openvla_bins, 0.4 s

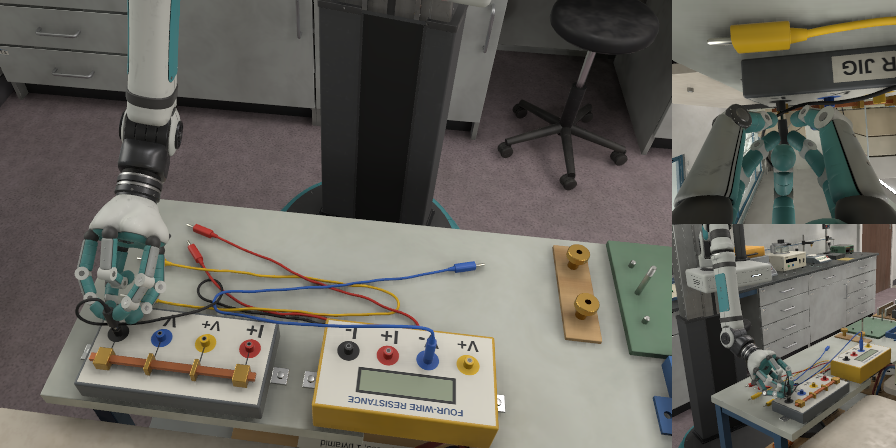R -289 110 781, -13 96 -25, 46 -17 -87, 23, tips 0 -26 146, 25 -8 147, 7 8 145, 12 -17 93, -11 -4 145. Base. Camera 739, 1 -66 -75

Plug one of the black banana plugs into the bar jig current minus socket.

128 130 132 128 128 128 32 128 128 128 128 128 128 128 128 128 128 128 128 128 128 128 128 128 128
